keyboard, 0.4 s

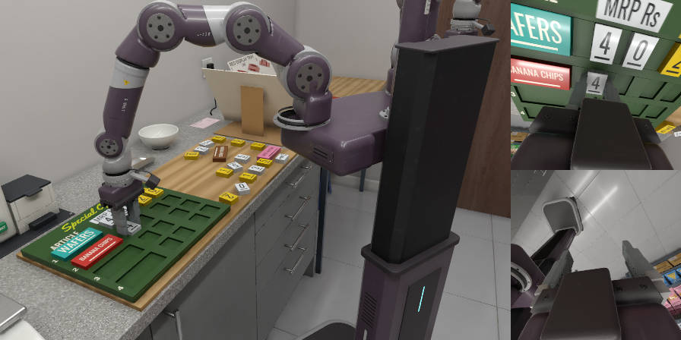R 607 269 1214, 0 100 0, 85 0 53, 94. L -320 539 799, 0 100 1, 45 -1 89, 33. Base. Camera 1493, -1 44 90, 100 2 0

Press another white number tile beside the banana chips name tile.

R> d1 L> f1 w1 z15
